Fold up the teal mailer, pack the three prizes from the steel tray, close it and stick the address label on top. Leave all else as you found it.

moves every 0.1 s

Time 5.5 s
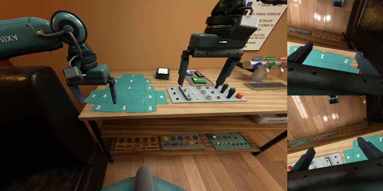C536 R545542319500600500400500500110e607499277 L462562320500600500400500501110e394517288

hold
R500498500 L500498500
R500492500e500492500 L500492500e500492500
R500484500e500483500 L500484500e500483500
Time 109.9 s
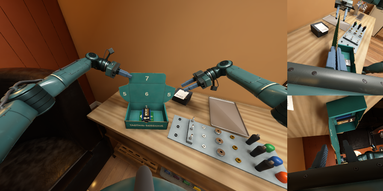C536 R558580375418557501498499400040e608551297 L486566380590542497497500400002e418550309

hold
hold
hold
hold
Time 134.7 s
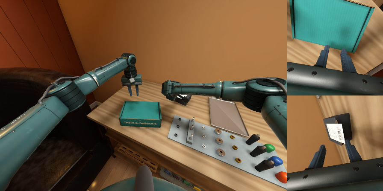C536 R561598387554556564464583458050e589544309 L488595375507600500400507506030e441550314

hold
R505513506501500499500
R510525512503500497500
R513530514503500497500e492516503
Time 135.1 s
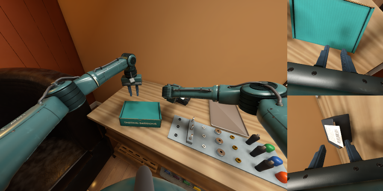C536 R563605391555552565466585460050e588548309 L488595375507600500400507506030e441550314

R512525514503500497500e492513502
R511515513503500498500
R510507511502500498500
R510502510502500498500
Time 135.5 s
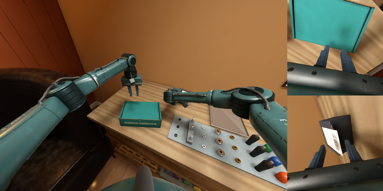C536 R568611396557548567469588463050e585553310 L488596375507600500400507506030e441551314

R508501509
R505500506
hold
hold
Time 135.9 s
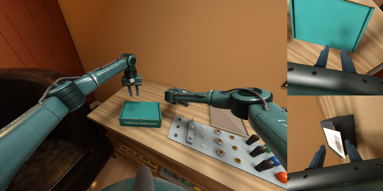C536 R570611398557547567469588464050e584554310 L488596375507600500400507506030e441551314

R500500500500500500460
R500500500500500500460
R500500500500500500460
R500500500500500500463
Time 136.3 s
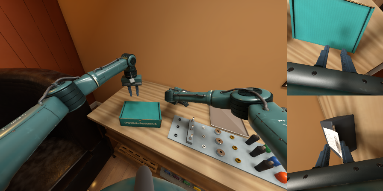C536 R570611398557547567469588464023e584554310 L488596375507600500400507506030e441551314

hold
hold
hold
hold
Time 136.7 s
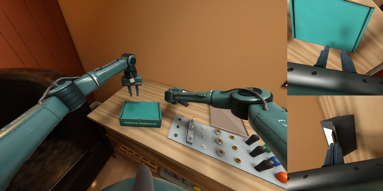C536 R570611398557547567470588464000e584554310 L488596375507600500400507506030e441551314

hold
hold
R494496493
R486490485
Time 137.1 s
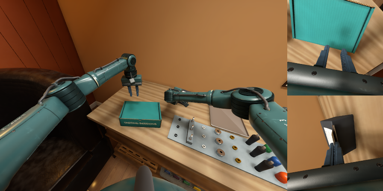C536 R568610396557547567470588464000e585553310 L488596375507600500400507506030e441551314

R477480474
R471472467e503480500
R465470465501498500500
R459473464501495500500
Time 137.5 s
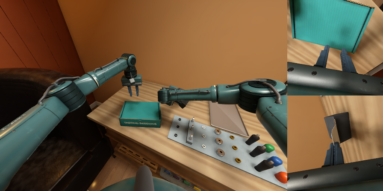C536 R555599382555547569470588464000e586546310 L488596375507600500400507506030e441551314

R453482468502489500500
R447491472503484500500e490493503
R443497474504482500500e484495505
R442499475506481499500e479499506
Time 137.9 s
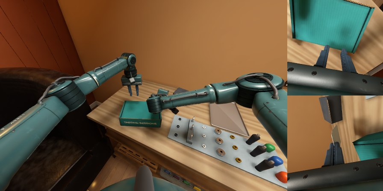C536 R532594370537543583479590463000e582542311 L488595375507600500400507506030e441550314

R442500475508481497500e474503507
R443501475509482496500e468504507
R443500476510483496500e464504506
R445502476510484496500e461508504
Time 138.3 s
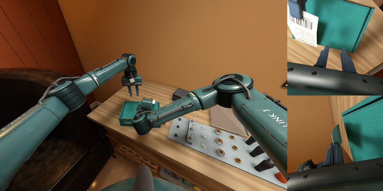C536 R506595358514528595494596472000e568544314 L488596375507600500400507506030e441550314

R459510482508488497500e468511502 Le500500500
R476519489506493498500
R489524493503497499500
R497525496
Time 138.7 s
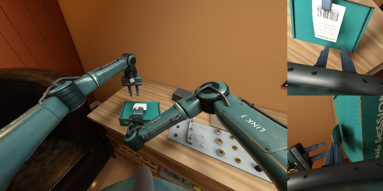C536 R497603353506521598498598479000e557551314 L488596375507600500400507506030e441551314

R500522497
R501519496
R500512497
R500504499
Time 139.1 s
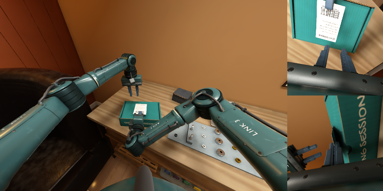C536 R497610352506521598498598479000e555557314 L488596375507600500400507506030e441551314

hold
hold
hold
hold
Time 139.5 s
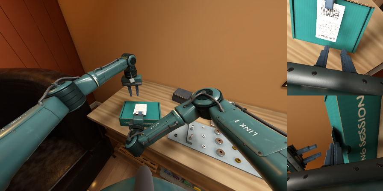C536 R497610352506521598498598479000e555557314 L488596375507600500400507506030e441551314

hold
R501500501
hold
hold
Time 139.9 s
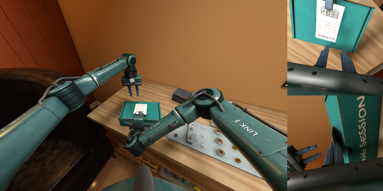C536 R497610352506521598498598479000e556557314 L488596375507600500400507506030e441551314

hold
L516515497500500503500
L529530495500500506500
R500500500 L526539495500500505500
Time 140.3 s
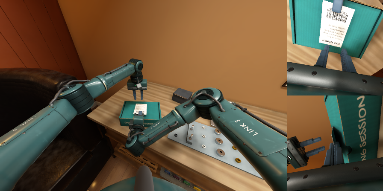C536 R497610352506521598498598479000e555557314 L495604374501600500400501506030e447553314

L513539498500500503500
L504530500
L501518500
L501508500501500500500
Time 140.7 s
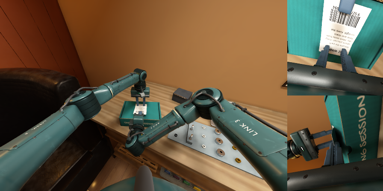C536 R497610353506521598498598479000e556557314 L497615373500600500400500506031e453559313

hold
L500502500
hold
R500500500500500500510
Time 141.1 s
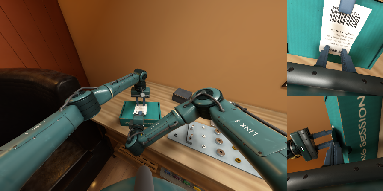C536 R497610353506521598498598479000e556557314 L498615373500600500400499506031e452559313

R500499500
R500497500
R500497500
R500497498
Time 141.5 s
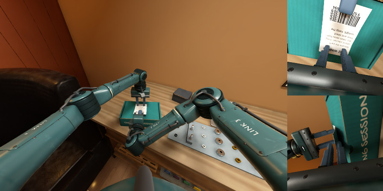C536 R497609352506521598498598479010e556556314 L498615373500600500400499506031e452559313

R500497489e496497500
R501496481
R508491480497500500500
R518486485494500500500
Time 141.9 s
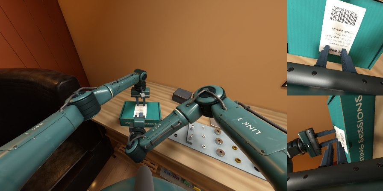C536 R500605345506524597499597476010e556555314 L498615373500600500400500506031e452559313

R526482492491500501500
R532481496490500501530 L500501500
R538484500492500501500e545475495 L500495500e499500500
R542489503494500500500e547477490 L500490498e495495501
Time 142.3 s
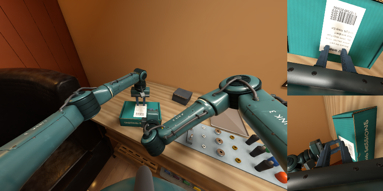C536 R515598344505536593497593464029e574545313 L498614373500600500400500506030e452559313

R543490504494500500500e549478486 L500493489
R543491503494500500500 L499501482
R543491503495500500500 L498509486
R544491504495500501500 L499512495
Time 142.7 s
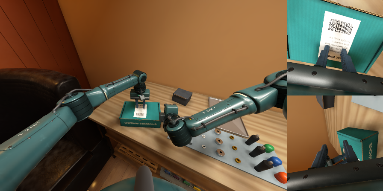C536 R534595345505544590498590456040e596537305 L497616368500600501400500506030e445561313

R544491504495500501500e546484466 L500507499
R543491504495500500500e544488462 L501503500
R543491504494500500500e545502456 L501496500
R541491504495500500500e540506456 L501490498
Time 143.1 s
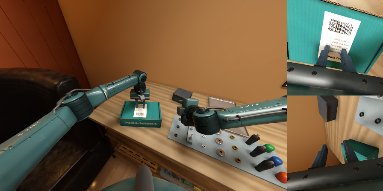C536 R553590347505552585497586448040e617533288 L497614367500600500400500506030e445560313

R525494502 L500492489
R508498500499501500500 L498501481
L497509487
R500500501 L500511496
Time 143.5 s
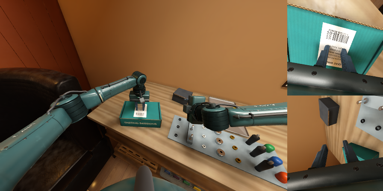C536 R557589347505553585497585447040e622533281 L497615362500600501400500506030e440562313

L501508499
L501503500
L501496500
L501490498
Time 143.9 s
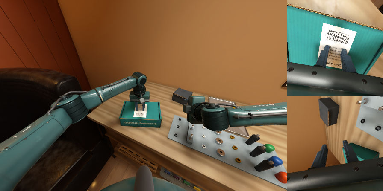C536 R557589347505553585497585447040e622533281 L497614362500600500400500506030e440562312

L500492489
L498501482
L498509487499500500500
L500511495
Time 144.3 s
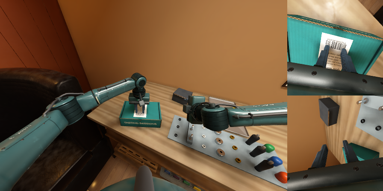C536 R557589347505553585497585447040e622533281 L497615357500600500400500506030e436564312

L500508499
L500503500
L500496500
L500490498
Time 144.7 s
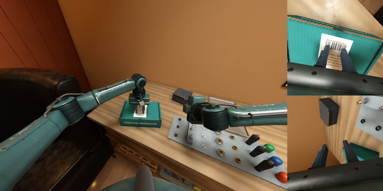C536 R557589347505553585497585447040e622533281 L497614356500600500400500506030e436564312

L500492490
L499501483
L499509487
L499511496
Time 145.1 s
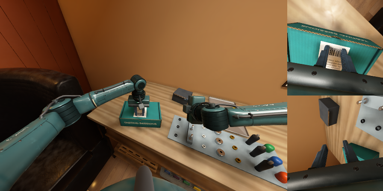C536 R557589347505553585497585447040e622533281 L496615352500600500400500506030e433566311

L500508499
hold
hold
hold
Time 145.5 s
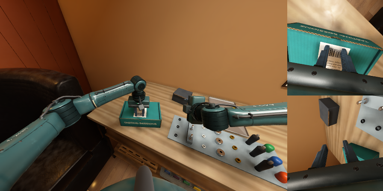C536 R557589347505553585497585447040e622533281 L496616352500600501400500506030e433566311

hold
L498484500500500500520e496489502
L492465500
L478462500502500499500
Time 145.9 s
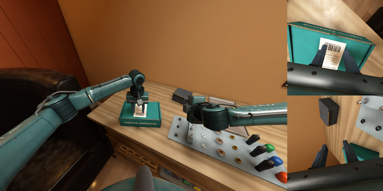C536 R557589347505553585497585447040e622533281 L493606352500600501400500506047e431562312

L464471500503500499500
L456478501504500500500
L455481502504500500500
L455482501504500500500
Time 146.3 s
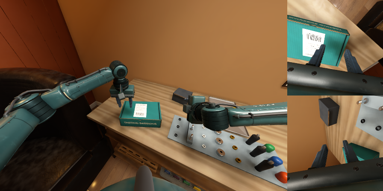C536 R557589347505553585497585447040e622533281 L475596352501600508400500505050e416558308

L454482501504500500500
L454482501504500500500e464489481
L458483501504500500500
L475490501
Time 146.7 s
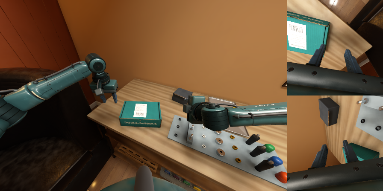C536 R557589347505553585497585447040e622533281 L456589352501599514400500505050e400554300

L491497501
L500500500500500500500
hold
L500501500
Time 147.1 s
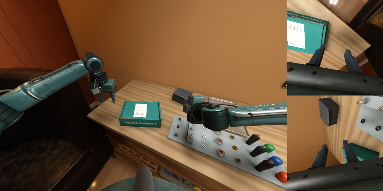C536 R557589347505553585497585447040e622533281 L455588352501599514400500506050e399554299

hold
hold
hold
hold
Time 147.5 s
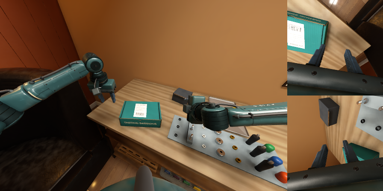C536 R557589347505553585497585447040e622533281 L455589352501599514400500505050e399554299

hold
hold
hold
hold
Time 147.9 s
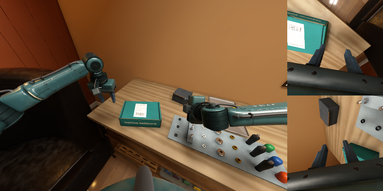C536 R557589347505553585497585447040e622533281 L455589352501599514400500505050e399554299

hold
hold
hold
hold
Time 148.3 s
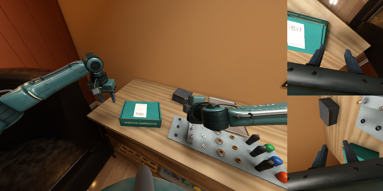C536 R557589347505553585497585447040e622533281 L455589352501599514400500505050e399554299

hold
hold
hold
hold
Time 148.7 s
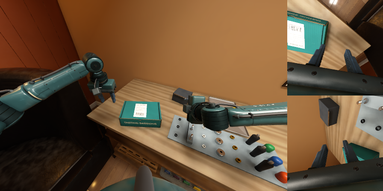C536 R557589347505553585497585447040e622533281 L455589352501599514400500505050e399554299

done
